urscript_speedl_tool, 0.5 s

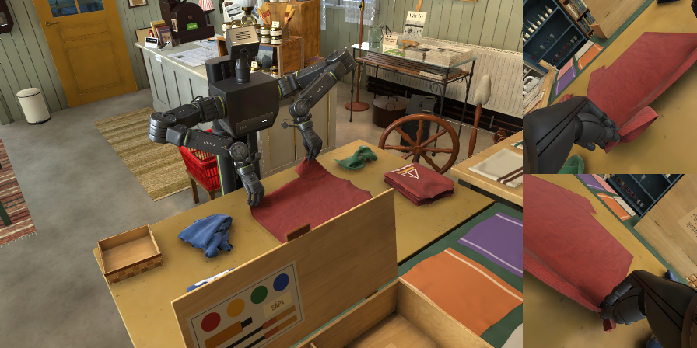R -78 840 1198, -6 99 9, 54 11 -83, 0, tips 12 33 105, 19 42 106, 3 42 106, -11 38 102, -24 40 92. L 138 784 1409, -6 99 9, -54 -11 83, 0, tips 14 -36 105, 19 -45 106, 7 -44 106, -10 -38 103, -23 -40 92. Base. Camera 888, -4 52 86, 100 8 0

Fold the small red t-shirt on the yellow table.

speedl(in_tool([0.002, 0.028, -0.020, 0.12, 0.00, 0.00]), a=5) # right
rq_move(255) # right
set_thumb([0.000, 0.000, 0.000]) # right
set_index([0.000, 0.000, 0.000]) # right
set_middle([0.000, 0.000, 0.000]) # right
set_ring([0.000, 0.000, 0.000]) # right
set_little([0.000, 0.000, 0.000]) # right
speedl(in_tool([0.000, -0.093, -0.052, -0.11, 0.01, 0.00]), a=5) # left
rq_move(255) # left
set_thumb([0.000, 0.000, 0.000]) # left
set_index([0.000, 0.000, 0.000]) # left
set_middle([0.000, 0.000, 0.000]) # left
set_ring([0.000, 0.000, 0.000]) # left
set_little([0.000, 0.000, 0.000]) # left
set_base([0.000, 0.000, 0.000])
